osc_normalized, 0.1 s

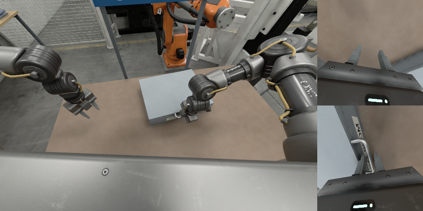R 414 -138 908, 19 6 -98, -93 -30 -20, 23. L 373 353 1003, 0 0 -100, 85 -53 0, 50. Base. Head 2 58. Camera 120 3 1493, 53 2 -85, 4 -100 0

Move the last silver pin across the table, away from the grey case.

[-0.007, -0.001, 0.046, 0.000, 0.000, 0.000, 0.59, 0.000, 0.000, 0.000, 0.000, 0.000, 0.000, 0.09, 0.000, 0.000, 0.000, 0.000, 0.000]
